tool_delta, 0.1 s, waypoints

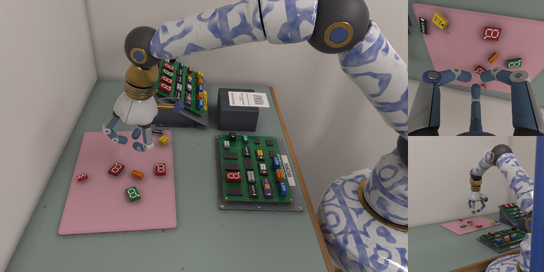R -141 507 588, -19 98 7, -29 1 -96, 19, tips 0 -17 132, 15 9 133, -15 8 132. Base. Camera 594, 4 63 78, 100 -6 0

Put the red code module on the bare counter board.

R439551530493491474501t500500500i500500500m500500500 B500500500
